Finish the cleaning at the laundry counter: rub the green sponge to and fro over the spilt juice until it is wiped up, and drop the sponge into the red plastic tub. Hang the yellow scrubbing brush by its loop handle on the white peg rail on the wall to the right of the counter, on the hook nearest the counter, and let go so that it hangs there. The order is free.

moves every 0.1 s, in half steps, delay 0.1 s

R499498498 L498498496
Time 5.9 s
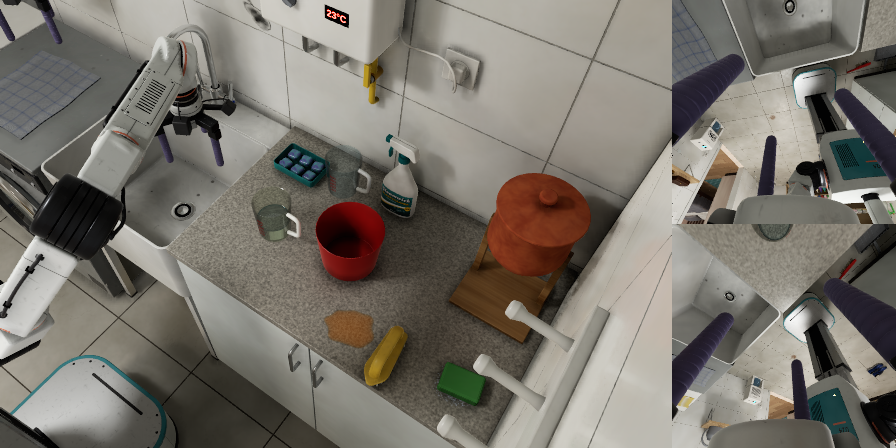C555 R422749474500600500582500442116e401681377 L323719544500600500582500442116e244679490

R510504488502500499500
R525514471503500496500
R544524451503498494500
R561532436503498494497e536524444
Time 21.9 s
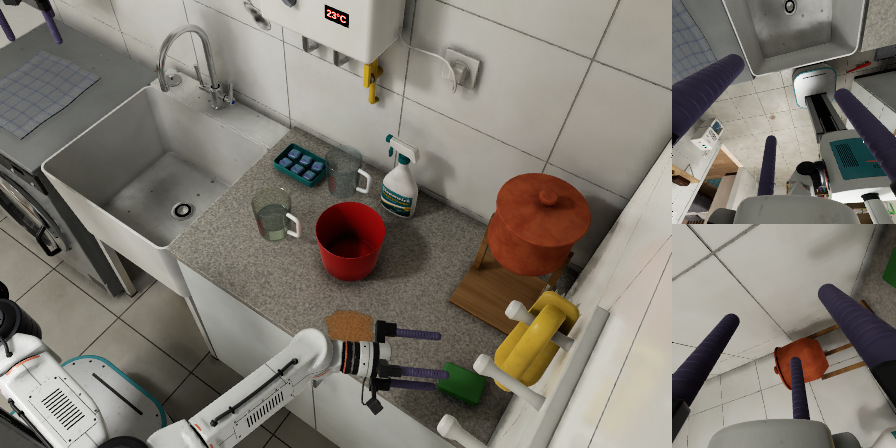C555 R553783360599515492483593467106e415755304 L323719543500600500582500442116e244680490

R499588541522516524503
R499588541522516524500
R501588540522516524503
R503588539522516524500
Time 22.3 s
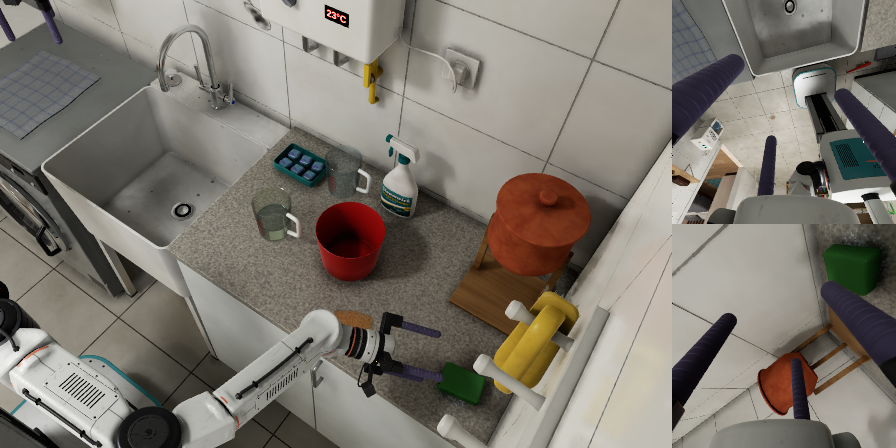C555 R554803369592535484463592487112e423755316 L323719543500600500582500442116e244680490

R507582535522516524500
R514574526522516524500
R520564516520514521500
R525542505516510517500
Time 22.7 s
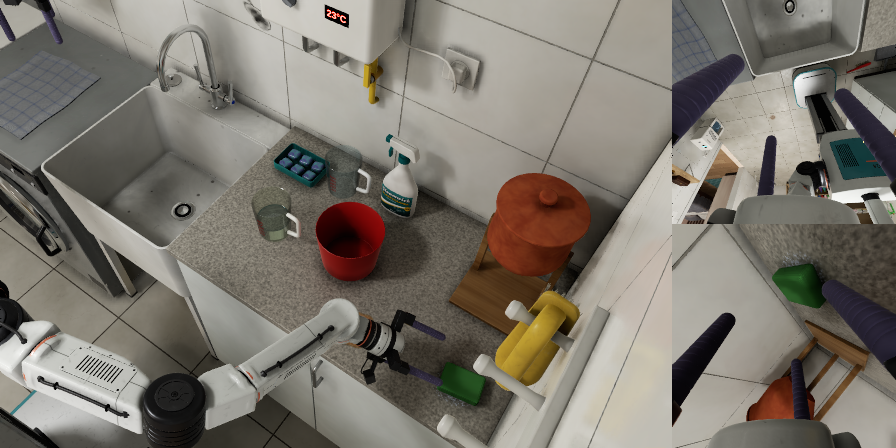C555 R558821375583553481448585508112e430756331 L323719543500600500582500442116e244680490

R520520496510506510500
R509506495
hold
hold
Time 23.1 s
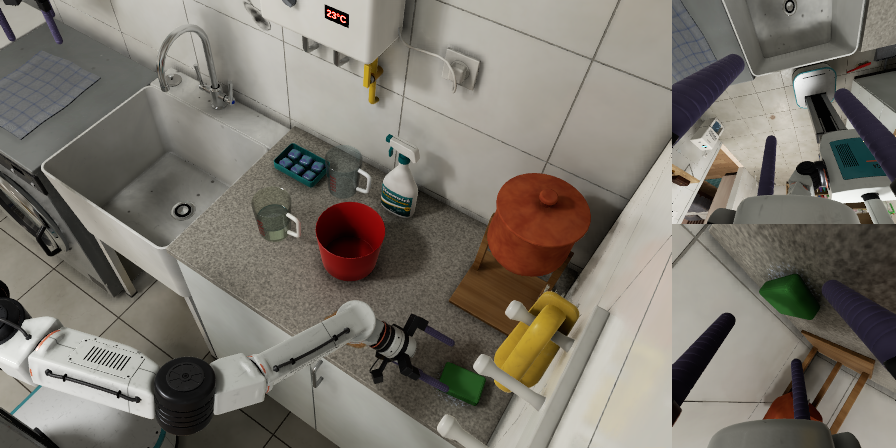C555 R561825375580558481444582513112e432757335 L323719543500600500582500442116e244680490

hold
R505500497501504497500
R514506497502508492497
R523512497502512487500
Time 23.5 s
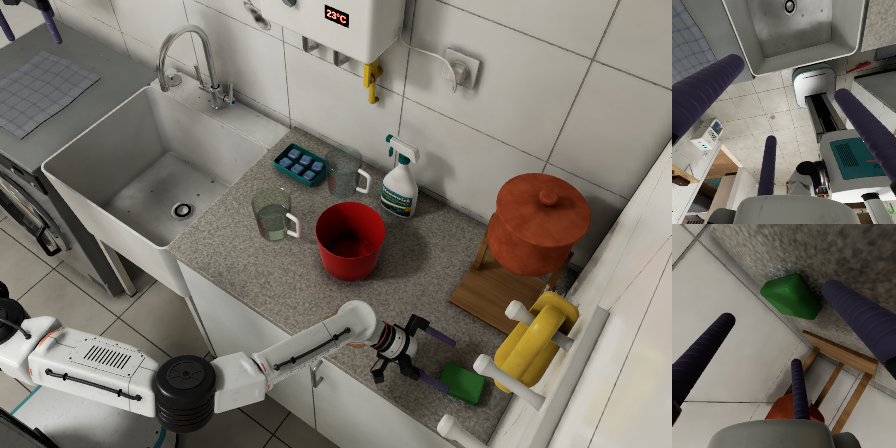C555 R563826375581556480447583515112e433757338 L323719543500600500582500442116e244680490

R528518494504514486492
R532518492503510489500
R535518488500506496496
R528516489
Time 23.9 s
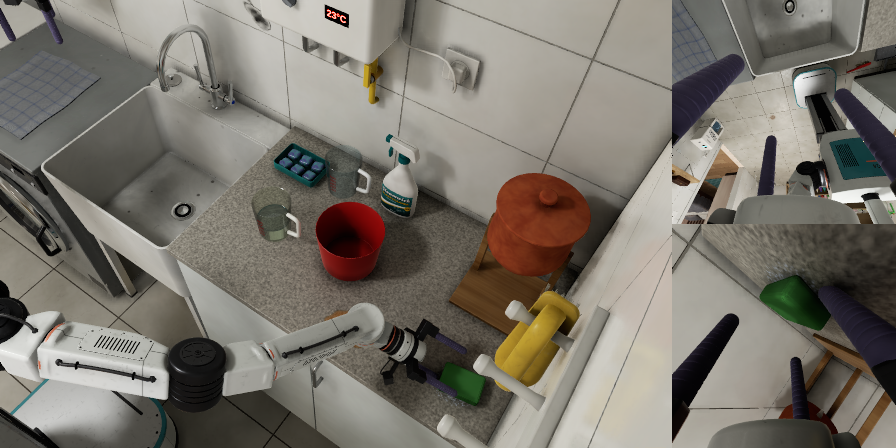C555 R571831373582550474454586521100e435763351 L323719543500600500582500442116e244680490

R520510491
R511502494
R499498498
hold
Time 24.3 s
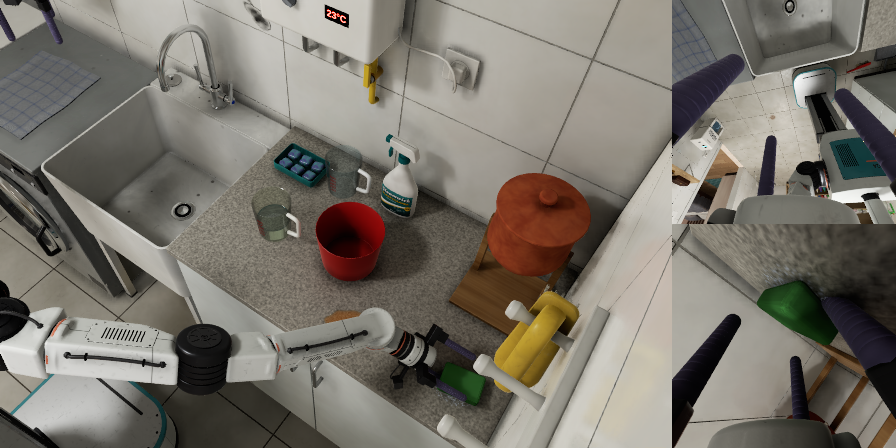C555 R575833372582551474454586521100e435766356 L323719543500600500582500442116e244680490

R495496498501500497460
R496496500502500499460
R496496500500500500460
R496494500500500500480
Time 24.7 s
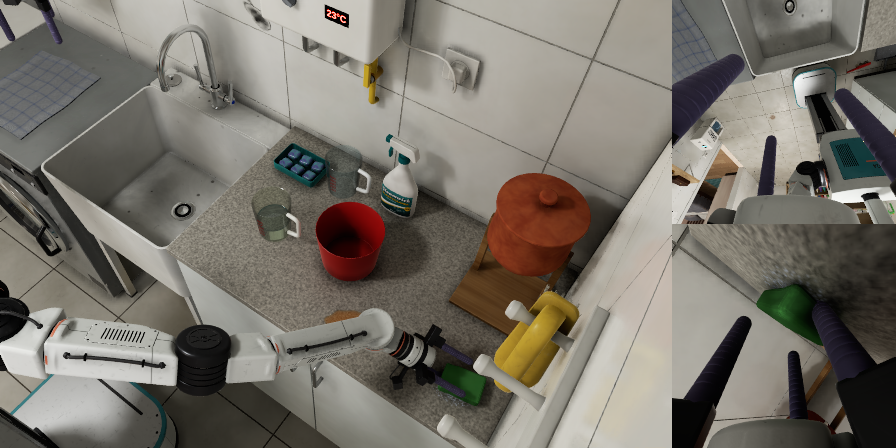C555 R575833372583550474454586521061e435766356 L323719543500600500582500442116e244680490

hold
hold
R493492499
R486478503
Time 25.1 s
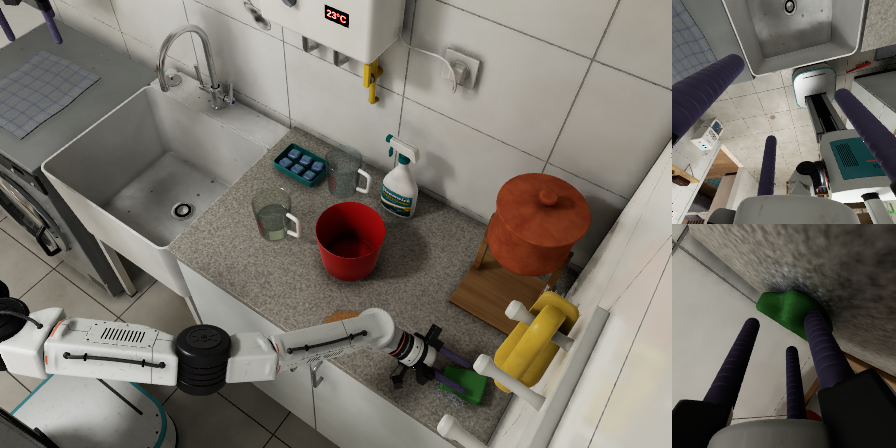C555 R574832372582550474454586521057e435766356 L323719543500600500582500442116e244680490

R475464509500498500500
R463464515500494500500e498478449
R453474523500490500500
R450480525499486498500
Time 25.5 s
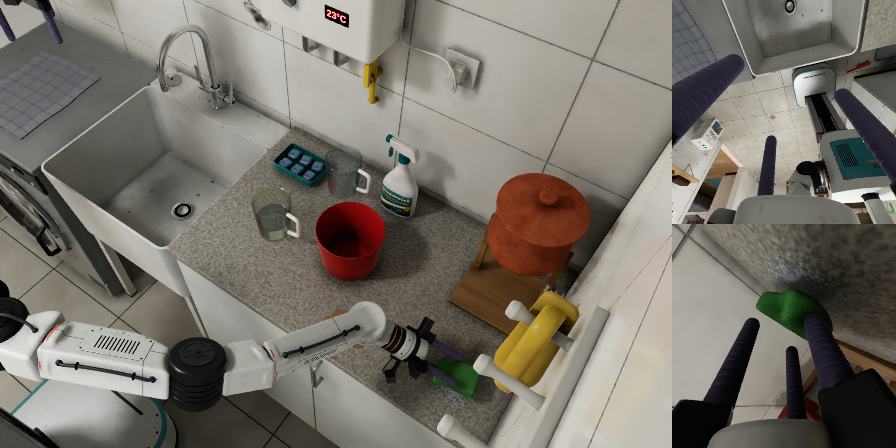C555 R567826375583550478453586519057e434760343 L323719543500600500582500442116e243679490

R444488530500482500500
R433496536500478500500
R422500541500474500500
R415504545500470500500
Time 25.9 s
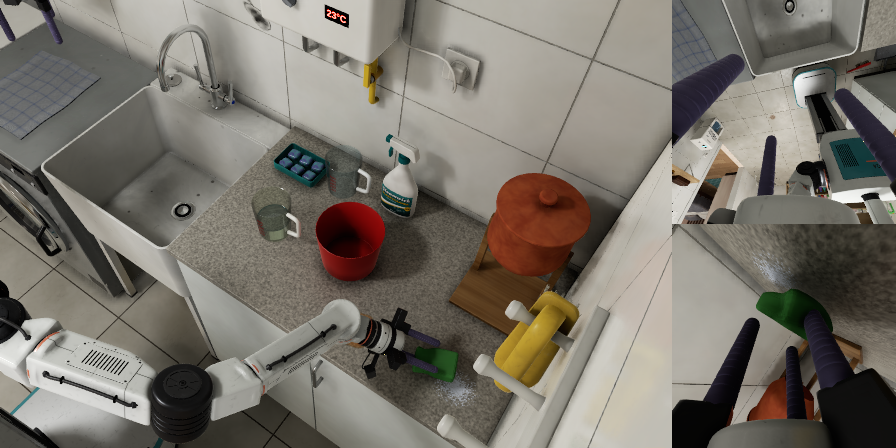C555 R556825382586550489451587512057e431757332 L323719543500600500582500442116e244679490

R410504548500468500500
R408504549500466500500
R409504551500468500500
R414504548500470500500
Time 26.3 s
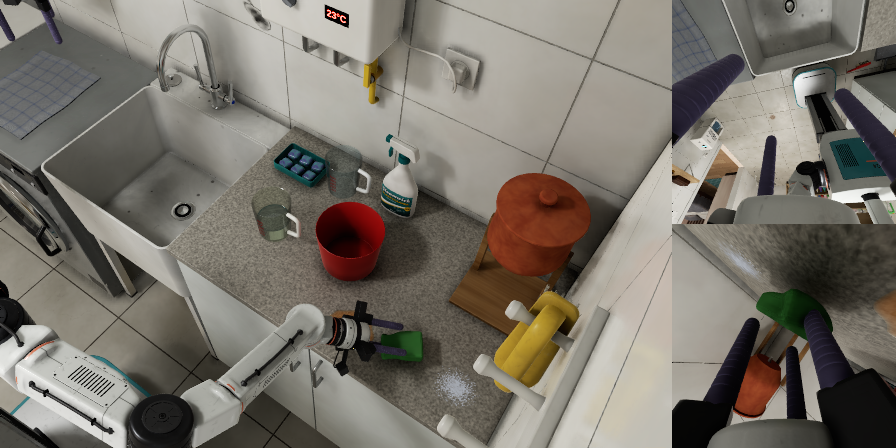C555 R534826395586550512450587499057e423756316 L323719543500600500582500442116e244679490

R424504540501472502500
R442504531501478502500
R461500521500486500500
hold
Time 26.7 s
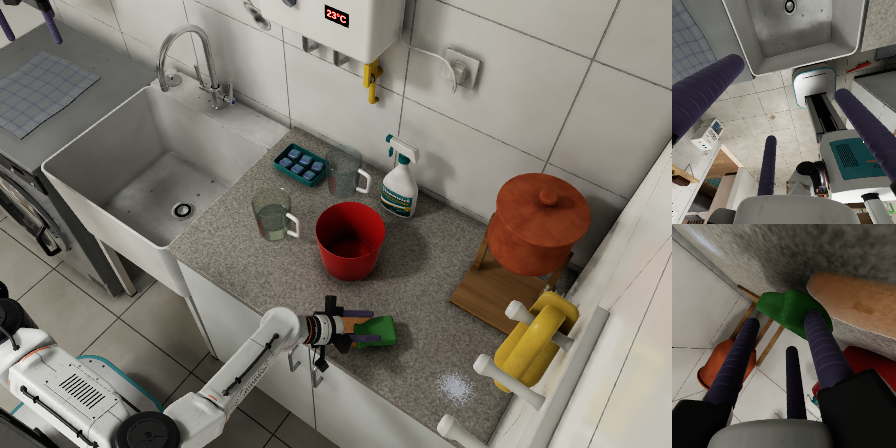C555 R521827402583550526451587491057e419756310 L323719543500600500582500442116e244679490

R494500501
hold
hold
R497496499
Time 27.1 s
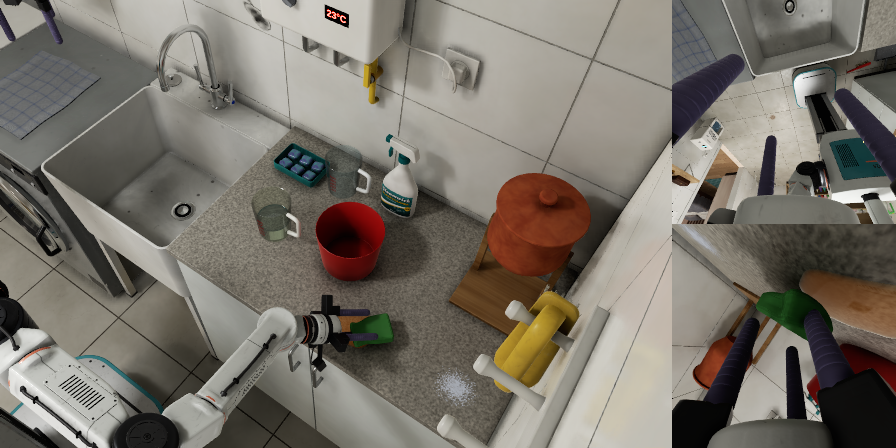C555 R521828402583550526451586491057e419756310 L323719543500600500582500442116e244679490

hold
R500496500
hold
hold
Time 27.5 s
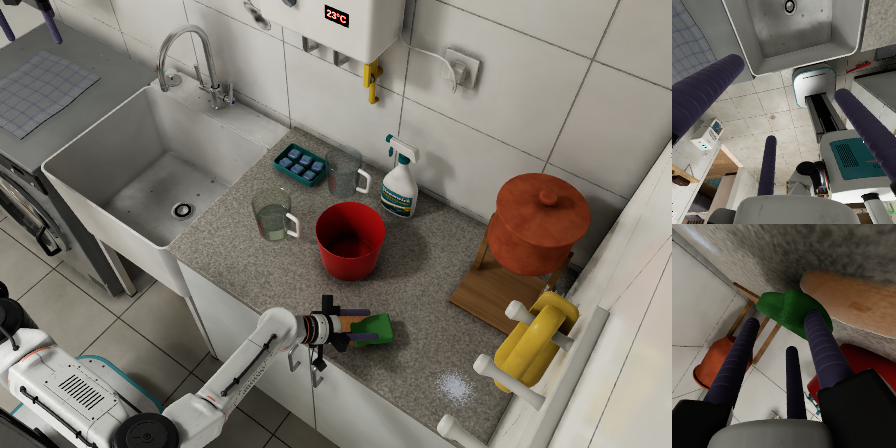C555 R521828402583550526450586491057e419756310 L323719543500600500582500442116e244679490

hold
R495514498
R495530498
R497530499
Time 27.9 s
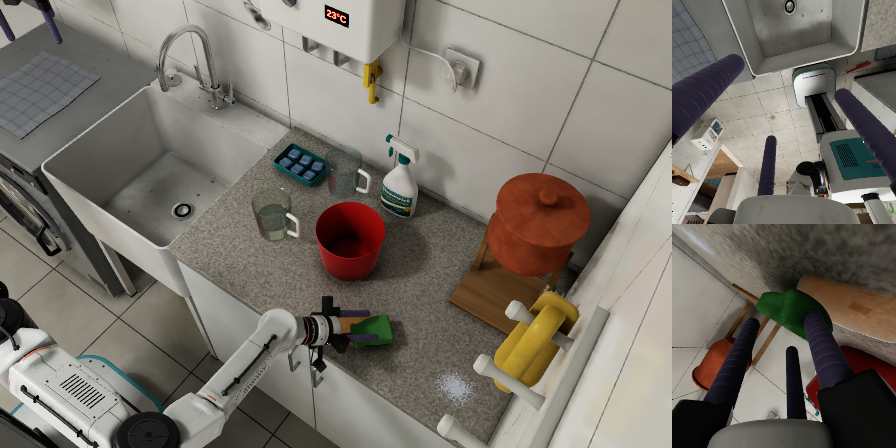C555 R521831402583550526450586491057e420756311 L323719543500600500582500442116e244679490

R493522499
R469512494
R443502487
R421500483
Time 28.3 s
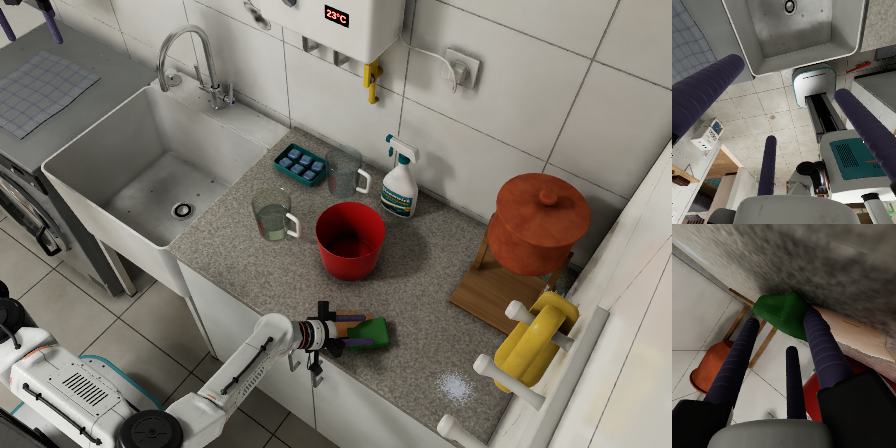C555 R515835401583550526451587491057e419756309 L323719543500600500582500442116e244679490

R411500482e478492467
R416500483e480490472
R435500489
R486498508
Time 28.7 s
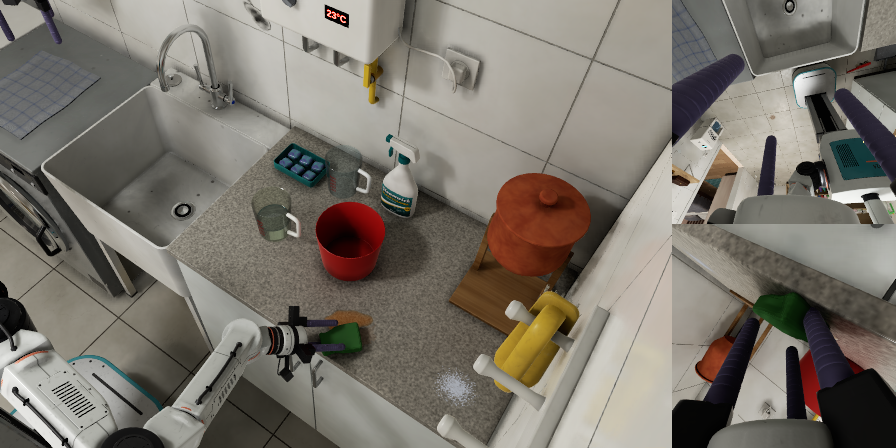C555 R498835399583550526451587491057e414754303 L323719543500600500582500442116e244680490

R536500526
R566500539
R575498544
R571496539
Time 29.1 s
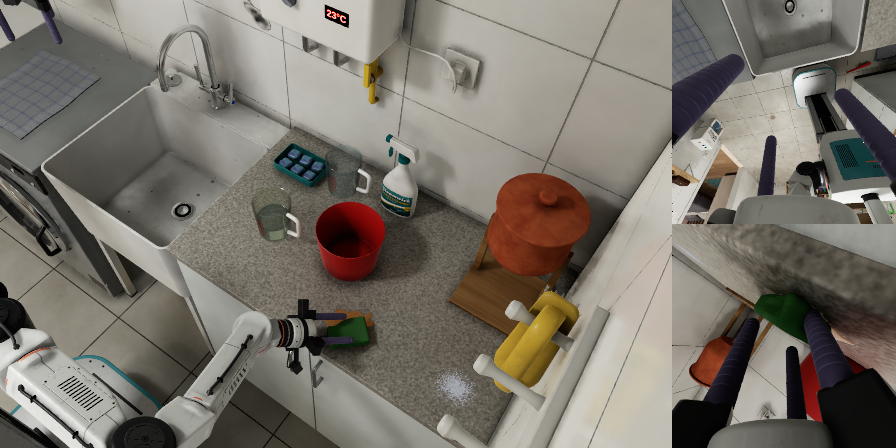C555 R511835406583550526450586491057e420756311 L323719543500600500582500442116e244680490

R552496534
R502496521
R450496513
R418496508
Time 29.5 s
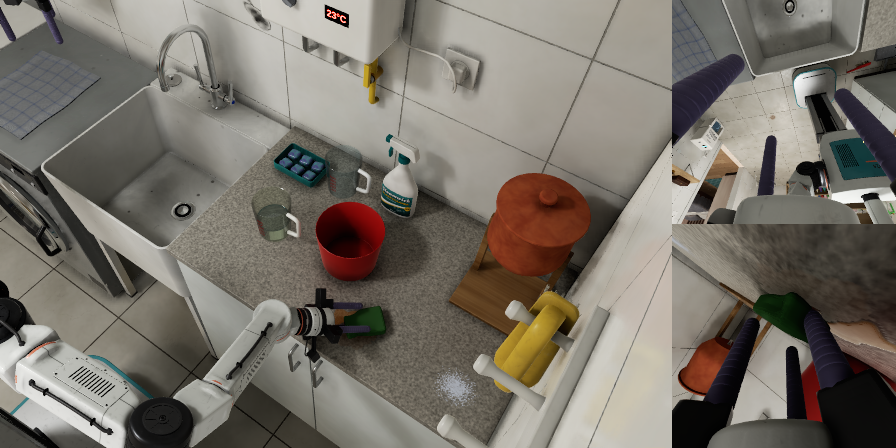C555 R513835411582550526450586491057e423756316 L324719543500600500582500442116e244679490

R405498510
R410498510
R430498510
R482500509
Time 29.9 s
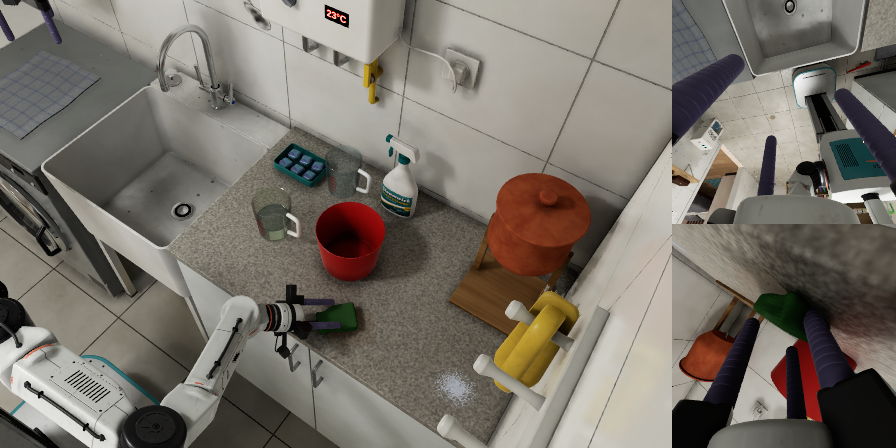C555 R496834414583550526451587491057e421756313 L323719543500600500582500442116e244679490

R537500510
R571498514
R584498517
R576498514
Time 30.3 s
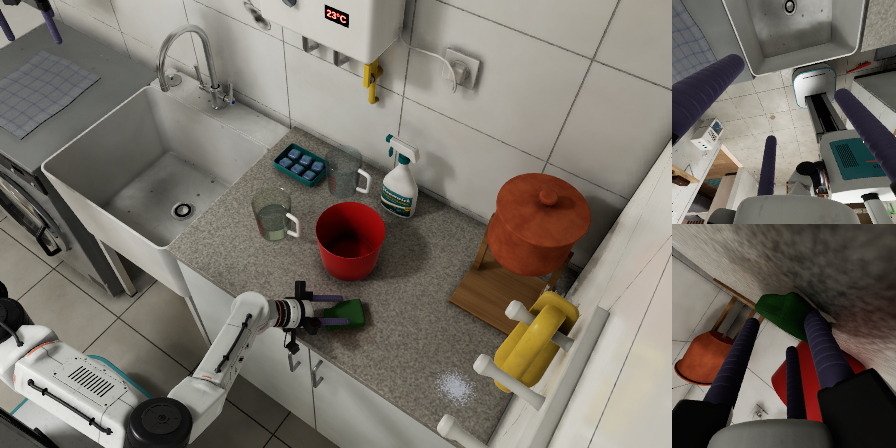C555 R509835417583550526450586491057e425757319 L323719543500600500582500442116e244679490

R560496511
R534496504
hold
hold
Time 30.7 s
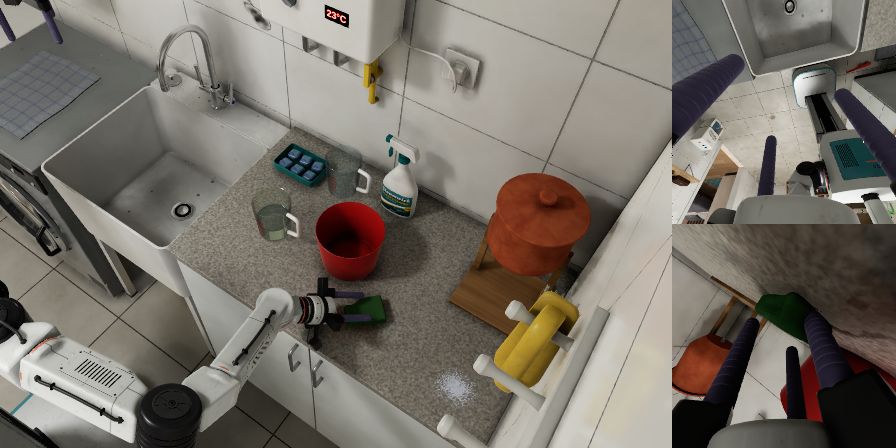C555 R518835418582550526450586491057e427757323 L323719543500600500582500442116e244679490

hold
R498474501
R499444503
R497416504
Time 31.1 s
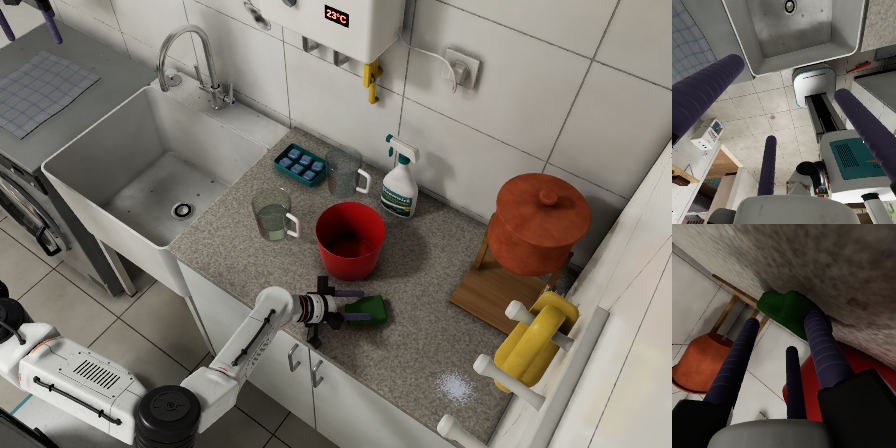C555 R518829418582550526450586491057e426756321 L324719543500600500582500442116e244679490

R493398504
R493390504
R495388507
R493392517
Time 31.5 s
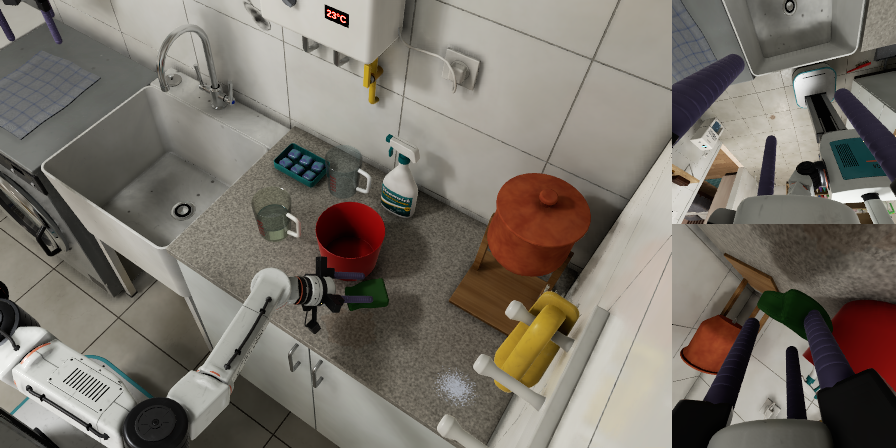C555 R517806419583550526450586491057e423754316 L323719543500600500582500442116e244679490

R490402532
R482428560499500498500
R475460586
R472486601e536494585 Le507502505
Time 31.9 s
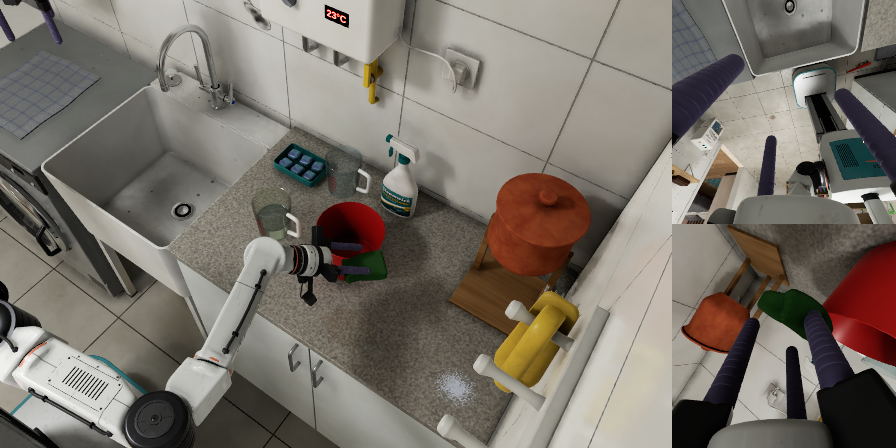C555 R514791432583550526451586490057e427751324 L323719543500600500582500442116e244679490

R471504604
R469514603
R471508595
R479506570
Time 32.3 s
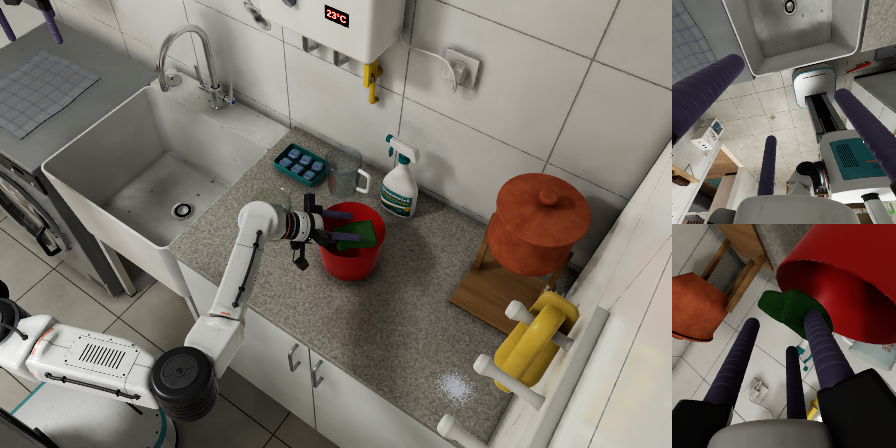C555 R509793455583550526451586490057e434751343 L323719544500600500582500442116e244679490

R484502547
R489500522
hold
hold
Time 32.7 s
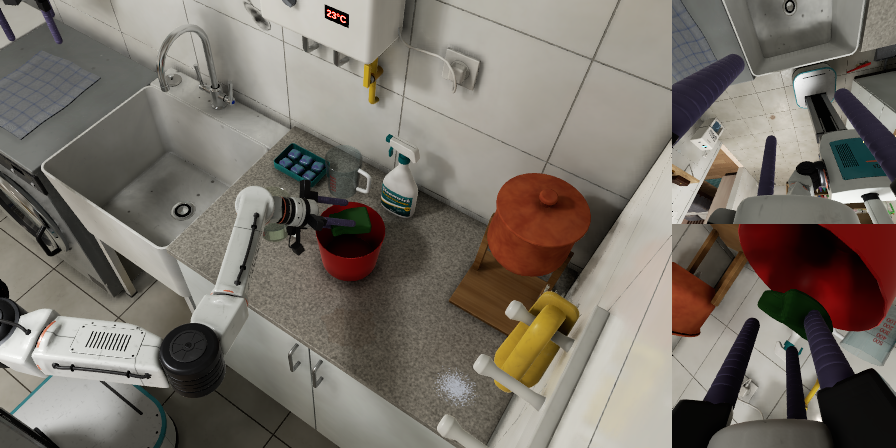C555 R508794461583550526451587490057e435750349 L323719543500600500582500442116e243679490

R497496499
R498500501
R498514501
R497528499
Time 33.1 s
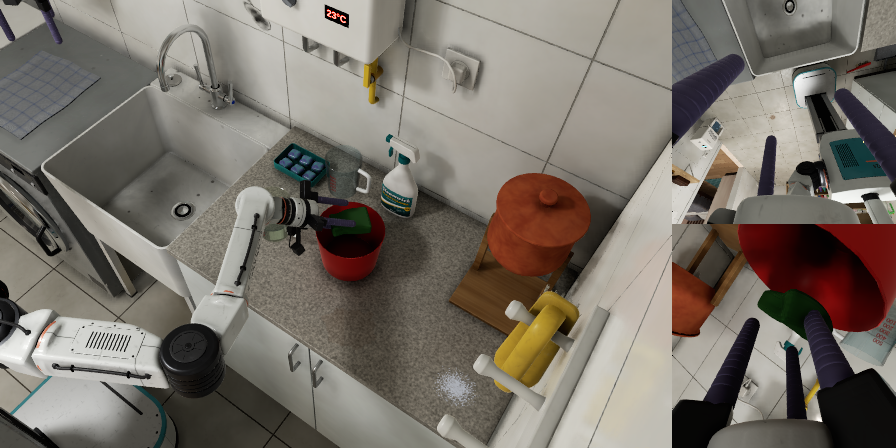C555 R508796462583550526451587490057e435751349 L323719543500600500582500442116e244679490

R497532499
R497528499502500499535
R497516499
hold
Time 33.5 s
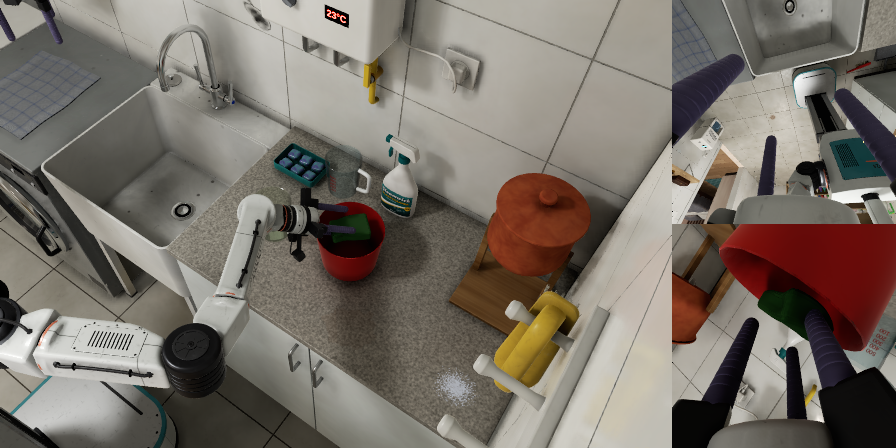C555 R508802462583549526451587491080e435752350 L323719543500600500582500442116e244679490

R497498499
R495494498
R486478496
R476458493
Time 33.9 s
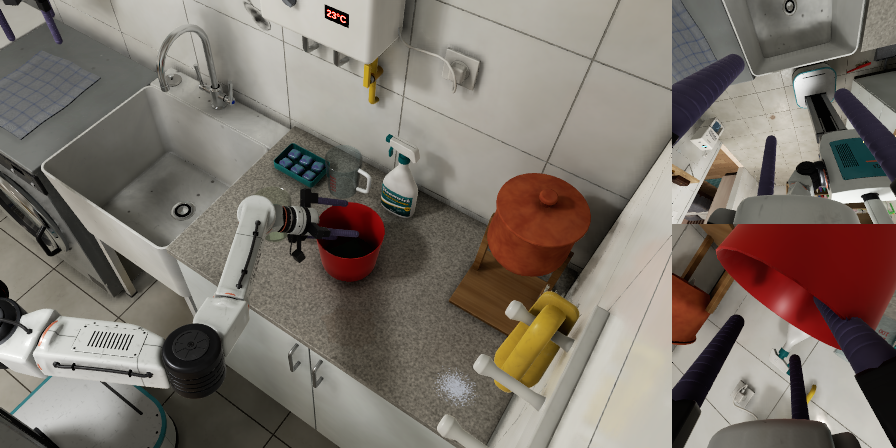C555 R507801461583549526451587491092e435752349 L323719543500600500582500442116e244679490

R461440487
R449430482e497488481
R440434480e496492480
R436446478
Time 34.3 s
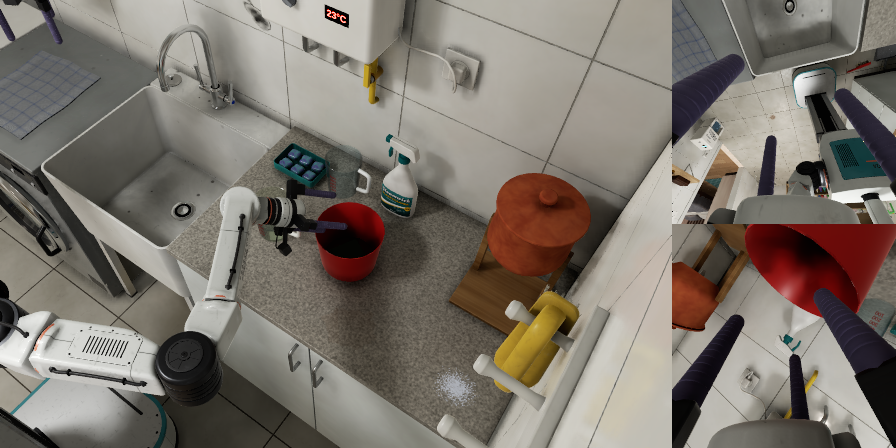C555 R497787458583549527451587491092e434749343 L323719543500600500582500442116e244679490

R445460482
R461474487
R478488493
hold
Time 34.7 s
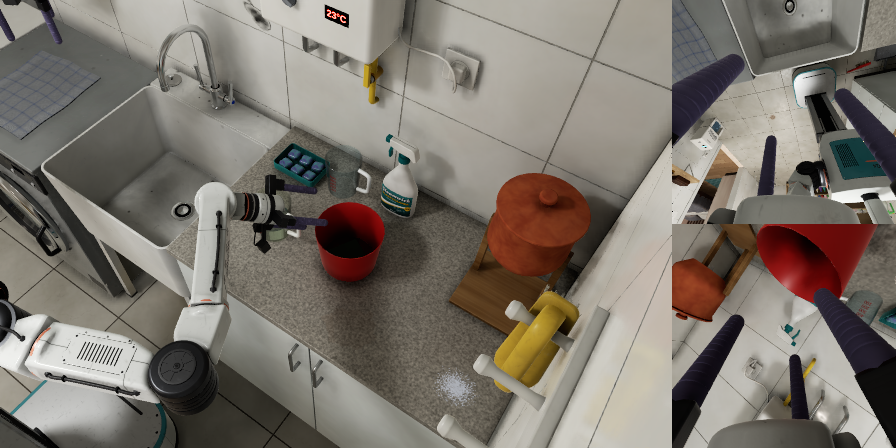C555 R488781455583549527451587491092e433748340 L323719543500600500582500442116e244680490

hold
hold
R497496499
hold
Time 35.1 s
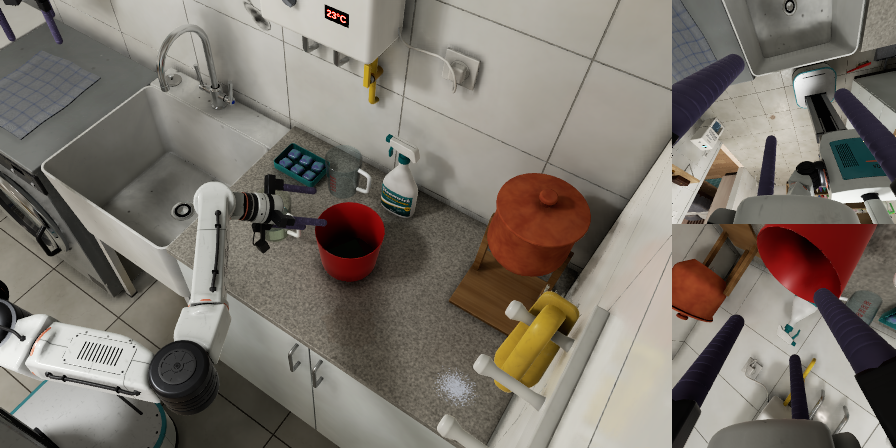C555 R488782455583549526451587491092e433748340 L323719543500600500582500442116e244680490

hold
hold
hold
hold
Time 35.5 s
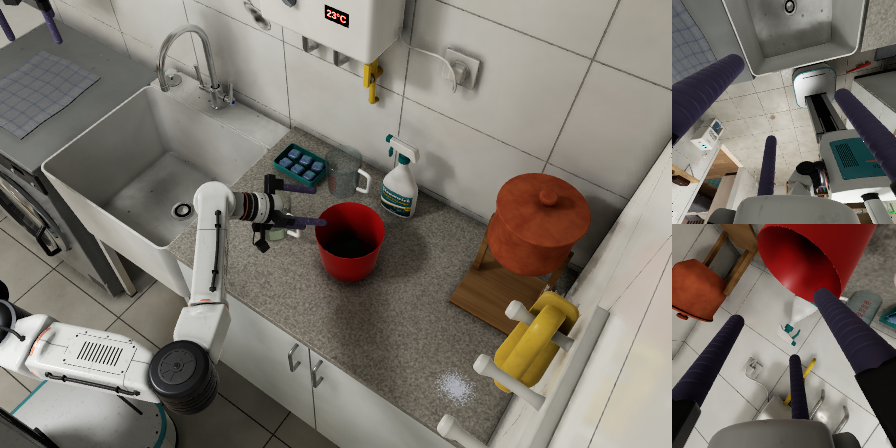C555 R488781455583549526451587491092e433748340 L323719543500600500582500442116e244680490

hold
hold
hold
hold
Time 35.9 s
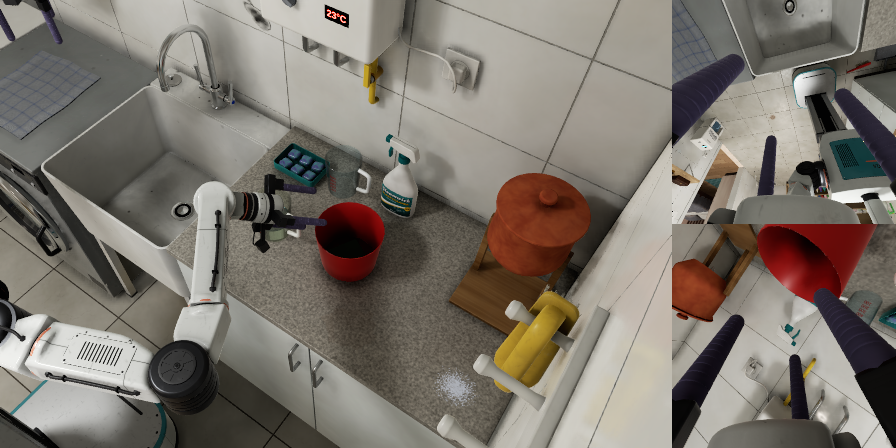C555 R488781455583549526451587491092e433748340 L323719543500600500582500442116e244680490

hold
hold
hold
hold
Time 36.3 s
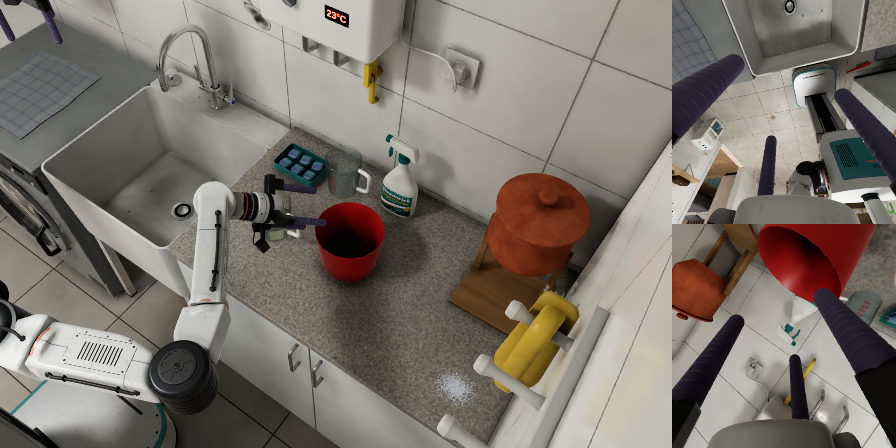C555 R488781455583549526451587491092e433748340 L323719543500600500582500442116e244680490

done
